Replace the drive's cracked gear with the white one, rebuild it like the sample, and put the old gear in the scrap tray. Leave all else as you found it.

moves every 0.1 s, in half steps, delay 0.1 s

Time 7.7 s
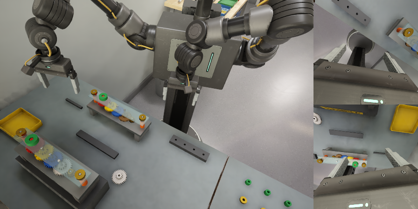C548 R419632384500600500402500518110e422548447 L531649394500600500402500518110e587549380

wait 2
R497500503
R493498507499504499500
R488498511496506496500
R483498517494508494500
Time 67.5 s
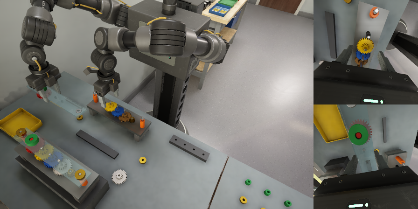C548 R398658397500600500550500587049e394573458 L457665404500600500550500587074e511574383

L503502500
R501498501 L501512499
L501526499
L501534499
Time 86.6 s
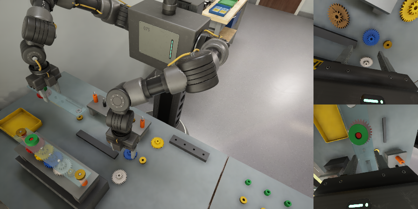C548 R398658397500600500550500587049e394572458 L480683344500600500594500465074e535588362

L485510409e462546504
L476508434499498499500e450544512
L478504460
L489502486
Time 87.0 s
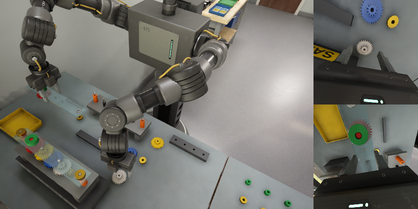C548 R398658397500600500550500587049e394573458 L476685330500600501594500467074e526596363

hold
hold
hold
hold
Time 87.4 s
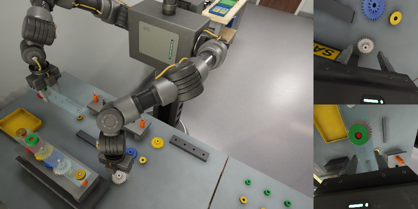C548 R398658397500600500550500587049e394573458 L476685329500600500594500467074e526597364

L499512501
L500524500
L500536500
L499538499
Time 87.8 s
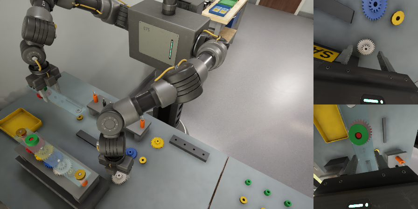C548 R398658397500600500550500587049e394573458 L476689329500600500594500467074e525599363

L500534500
L501526501
L500514500
hold
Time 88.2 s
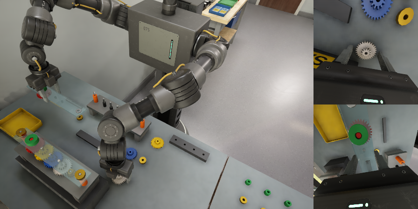C548 R398658397500600500550500587049e394573458 L476695329500600500594500467074e525603363

hold
hold
L501498501500502500460
L501498501500502500460
L501500501500500500460
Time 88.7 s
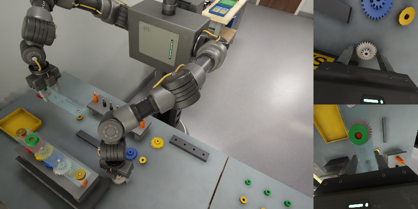C548 R398658397500600500550500587049e394573458 L476695329500600500594500466063e524603363

L500500500500500500460
L500500500500500500490
L500500500500500500490
L500500500500500500490
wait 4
L501480501
L501462501
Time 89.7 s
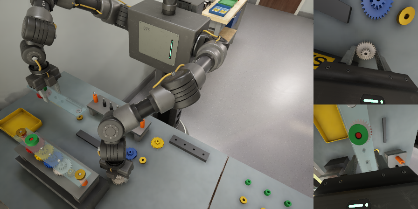C548 R398658397500600500550500587049e394573458 L476695329500600500594500466058e524603363

L500448506499496501500
L501446516500490500500
L499448540500476500500
L500454564501460499500
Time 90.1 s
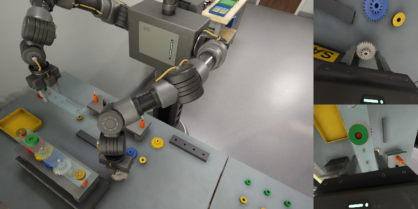C548 R398658397500600500550500587049e394573458 L476684331500600499596500471058e528595363

L498462579500450500500
L500466586500446500500e527472496
L500470589501446501500e517464503
L497470589503446500500e508464509
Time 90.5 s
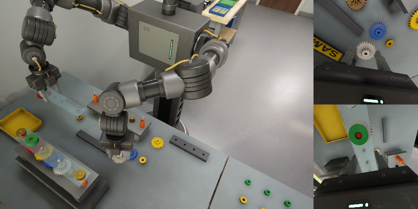C548 R398658397500600500550500587049e394573458 L475678345500600499600500501058e533591362

L497472589503446500500e501464513
L498472590501446499500e497466514
L498472590501446499500e497468514
L497472589501444499500e490464521
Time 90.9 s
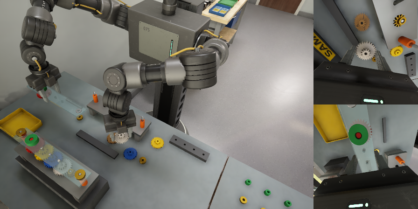C548 R398658397500600500550500587049e394573458 L475671366500600499590501543058e534582365

L497472589501444499500e487468521
L498472588501446499500e484476518
L500474583501450499500e484478518
L499480574500456500500e483470525
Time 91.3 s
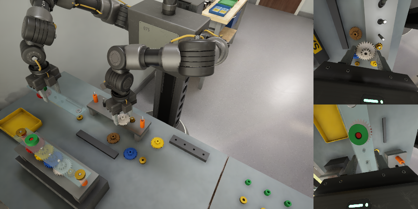C548 R398658397500600500550500587049e394572458 L474666381500600499570500571058e531577368

L499494554500466500500e485480520
L498508532503480500500e489498508
L500510514503492500500
hold
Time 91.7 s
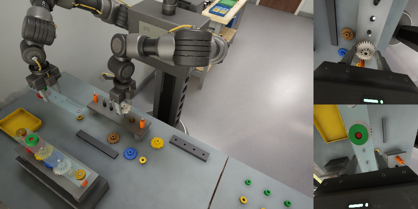C548 R398658397500600500550500587049e394573458 L474665393500600500551500586058e528574371

hold
hold
hold
hold
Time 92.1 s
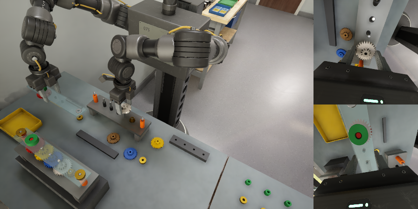C548 R398658397500600500550500587049e394573458 L474665393500600500550500586058e528574371

hold
hold
L500504500
L499508501
L499512501
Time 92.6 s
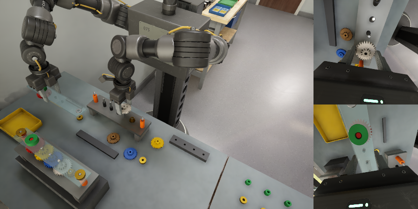C548 R398658397500600500550500587049e394573458 L474665393500600500550500586058e528574371

L500512500
L501512501
L501512501
L500512500
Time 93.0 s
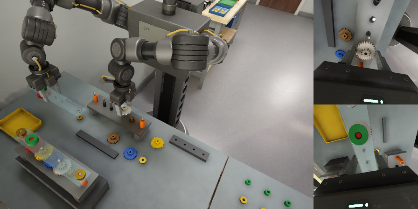C548 R398658397500600500550500587049e394573458 L474668393500600500550500586058e527576371

L500510500
L500510500
L501512501
L500512500
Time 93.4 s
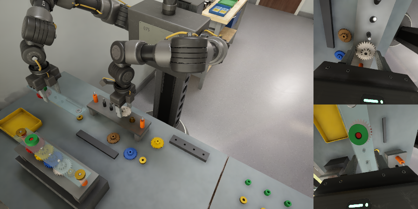C548 R398658397500600500550500587049e394573458 L474671393500600500550500586058e526578370

L500512500
L500510500
L501510501
L501510501
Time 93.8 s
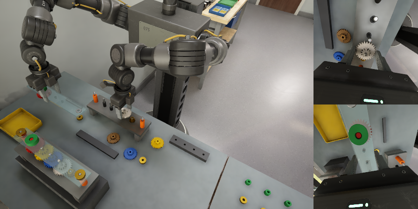C548 R398658397500600500550500587049e394573458 L474673393500600500550500586058e526579370

L500512500
L500512500
L500512500
L500510500
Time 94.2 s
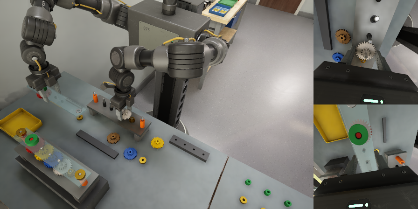C548 R398658397500600500550500587049e394573458 L474676393500600500550500586058e525582369

L500510500
L501510501
L501512501
L500512500
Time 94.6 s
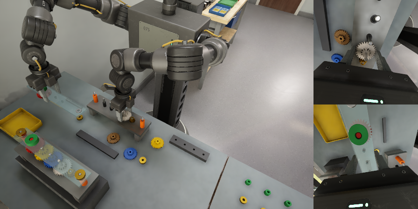C548 R398658397500600500550500587049e394573458 L474678393500600500550500586058e524583369

L500510500
L500506500
hold
hold
L500502500500498500516
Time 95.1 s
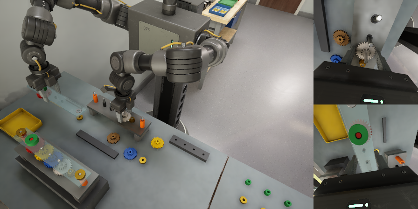C548 R398658397500600500550500587049e394573458 L474679393500600500550500586058e524584368

hold
hold
hold
L501488501
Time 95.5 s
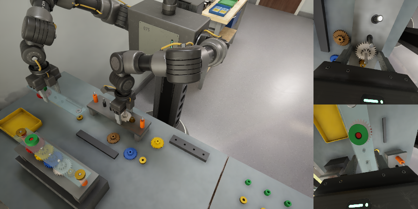C548 R398658397500600500550500587049e394573458 L474680393500600500550500587074e524585368

L501468501
L501444499
L501426496e522444515
L506428483
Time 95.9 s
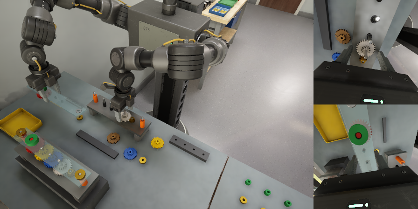C548 R398658397500600500550500587049e394573458 L474672393500600500550500587074e527577370

L511454462
L517494439
L523528417
L526548406
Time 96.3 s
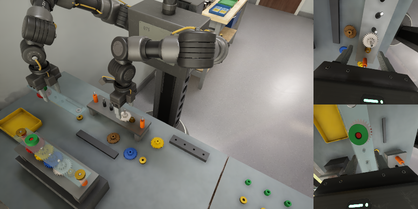C548 R398658397500600500550500587049e394573458 L477665384500600500550500587074e534576368

L526556403
L526554406
L524552410
L521550424e516532482
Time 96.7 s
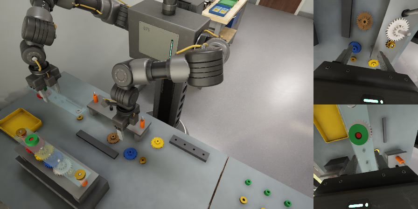C548 R398658397500600500550500587049e394573458 L481675367500600501550499587074e538582362

L512548452e506526489
L507536479
L503518494
hold
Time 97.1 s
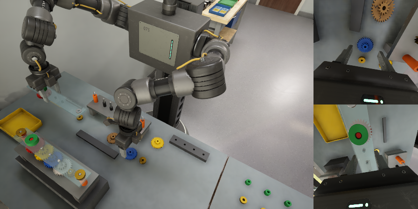C548 R398658397500600500550500587049e394573458 L484685355500600501550499587074e540589359

hold
hold
L500512500
L499524501
